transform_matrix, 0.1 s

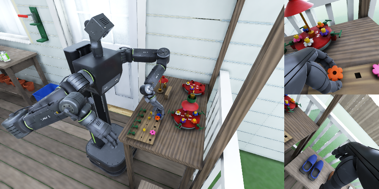R 402 -380 248, 0 0 -100, 99 17 0, 81, tips 13 -10 103, 18 89 104, 3 90 105, -11 90 102, -24 88 86. L 473 5 47, 7 -40 -91, -89 -44 13, 30, tips 13 -18 104, 20 -62 106, 5 -59 105, -8 -35 49, -18 -34 45. Base. Camera 711 -630 774, -38 68 -62, 88 48 0
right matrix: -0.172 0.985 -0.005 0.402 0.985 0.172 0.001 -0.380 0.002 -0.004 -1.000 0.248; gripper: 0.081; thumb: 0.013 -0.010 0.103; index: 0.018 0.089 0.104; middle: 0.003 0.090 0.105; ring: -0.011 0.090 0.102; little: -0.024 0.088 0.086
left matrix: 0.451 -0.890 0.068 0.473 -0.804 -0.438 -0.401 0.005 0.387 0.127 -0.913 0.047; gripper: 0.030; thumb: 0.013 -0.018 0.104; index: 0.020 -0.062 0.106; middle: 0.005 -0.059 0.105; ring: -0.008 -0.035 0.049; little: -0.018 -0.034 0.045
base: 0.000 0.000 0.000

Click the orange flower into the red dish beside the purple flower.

right matrix: -0.172 0.985 -0.005 0.402 0.985 0.172 0.001 -0.380 0.002 -0.005 -1.000 0.248
left matrix: 0.449 -0.891 0.072 0.474 -0.802 -0.437 -0.408 0.006 0.395 0.125 -0.910 0.031; gripper: 0.014; thumb: 0.014 -0.024 0.103; index: 0.020 -0.056 0.105; middle: 0.005 -0.057 0.105; ring: -0.009 -0.035 0.049
